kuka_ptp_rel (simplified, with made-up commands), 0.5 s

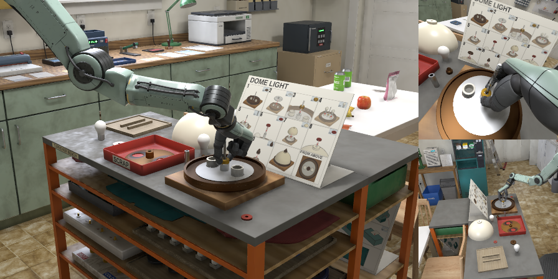R joints 31 31 53 41 -76 -52, 655 -159 87, -13 32 -94, 93 36 -1, 10, tips 19 35 148, 21 76 150, 8 52 81, -13 49 72. Torso joints 836. Base. Camera 148 -1456 606, 32 90 -31, 94 -33 -1

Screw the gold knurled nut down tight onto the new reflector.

PTP_REL {A1 -2.76, A2 -14.08, A3 22.05, A4 -12.10, A5 13.85, A6 35.18}
GRIP(0.0)
SET_middle({middle_x 0.1, middle_y 1.1, middle_z -3.2})
SET_ring({ring_x 0.0, ring_y 1.0, ring_z -3.2})
